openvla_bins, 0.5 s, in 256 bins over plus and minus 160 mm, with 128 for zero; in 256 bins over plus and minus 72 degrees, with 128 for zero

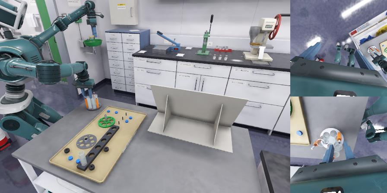R -380 2 1058, 2 87 49, -100 -2 7, 31. L -412 -505 1300, 2 87 49, 38 45 -81, 110. Base. Camera 592, -2 -87 -49

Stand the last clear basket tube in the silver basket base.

139 109 67 128 128 128 72 128 128 128 128 128 128 255 128 128 128
